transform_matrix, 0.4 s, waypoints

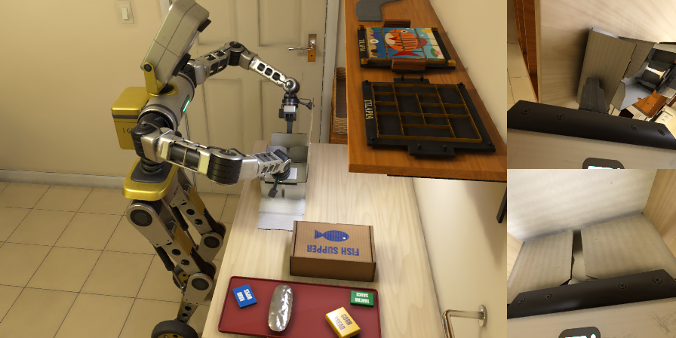R 442 -38 18, 1 49 -87, -100 2 0, 64. L 449 243 58, 0 -60 -80, 0 -80 60, 0. Base. Camera 543 -1400 1060, -12 81 -57, 99 12 -4
right matrix: -0.018 -1.000 0.014 0.442 -0.872 0.023 0.488 -0.038 -0.488 -0.003 -0.873 0.018; gripper: 0.064
left matrix: 1.000 -0.001 0.004 0.449 0.001 -0.803 -0.596 0.243 0.004 0.596 -0.803 0.058; gripper: 0.000
base: 0.000 0.000 0.000

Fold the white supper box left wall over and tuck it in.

right matrix: -0.020 -1.000 0.006 0.441 -0.866 0.020 0.499 -0.038 -0.499 0.005 -0.867 0.001
left matrix: 1.000 0.001 0.003 0.449 0.003 -0.776 -0.631 0.229 0.001 0.631 -0.776 0.074
